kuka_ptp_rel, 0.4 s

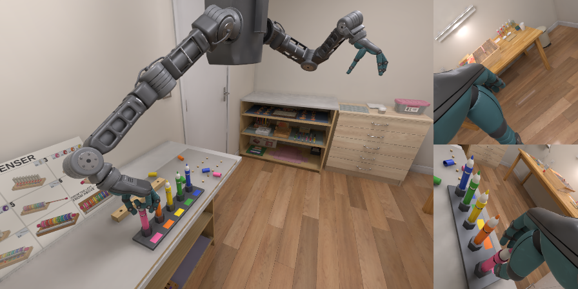R joints -28 49 44 36 91 -91 -133, 87 -724 130, 1 0 -100, 59 80 1, 33, tips 15 23 124, 24 71 125, 6 71 125, -10 40 66. L joints 50 39 -42 118 38 -97 49, 543 168 477, 0 0 -100, -100 0 0, 96, tips 15 12 123, 21 -106 124, 4 -106 125, -13 -107 122. Torso joints 729. Base. Camera 548 -961 570, -53 73 -43, 81 58 -1

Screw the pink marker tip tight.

R: PTP_REL {A1 0.63, A2 0.30, A3 -0.27, A4 -1.05, A5 -0.10, A6 0.04, A7 -0.34}
R: GRIP(31.0)
R: SET_thumb({thumb_x 0.4, thumb_y 3.0, thumb_z 0.1})
R: SET_index({index_x 0.0, index_y -2.9, index_z 0.3})
R: SET_middle({middle_x 0.0, middle_y -2.2, middle_z 0.0})
